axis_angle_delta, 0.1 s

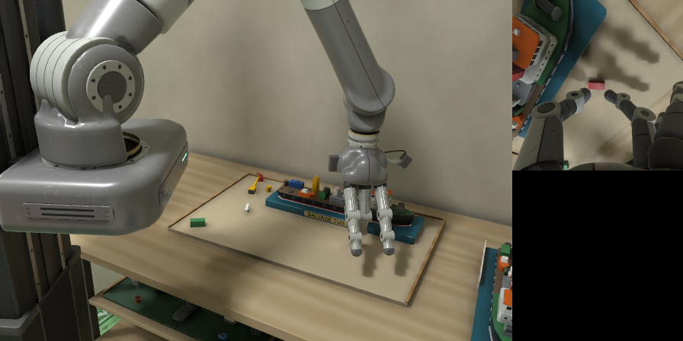R 482 278 62, 0 0 -100, 14 -99 0, 23, tips 0 -24 176, 30 124 157, 0 22 178, -30 123 159. Base. Camera 332 -660 567, -6 92 -39, 100 7 1

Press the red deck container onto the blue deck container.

position: 0.6 0.0 -1.3; rotation: 0.04 -0.05 -1.00 0.5; gripper: 2.3; thumb: 0.0 0.0 0.0; index: 0.0 0.0 0.1; middle: 0.0 0.0 0.0; ring: 0.0 0.2 -0.1
base: 0.0 0.0 0.0
